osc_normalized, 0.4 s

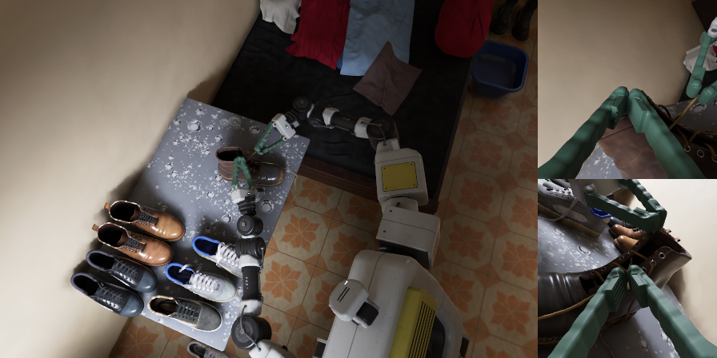R 697 -479 131, 37 93 -6, 65 -21 73, 2. L 734 -384 193, 53 -85 9, -57 -43 -70, 0. Camera 352 135 1540, 17 -34 -93, -93 -38 -4

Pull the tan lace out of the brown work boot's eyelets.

[-0.063, 0.126, 0.062, -0.036, 0.037, -0.256, 0.92, 0.002, 0.004, -0.001, 0.000, 0.000, 0.000, 0.99]
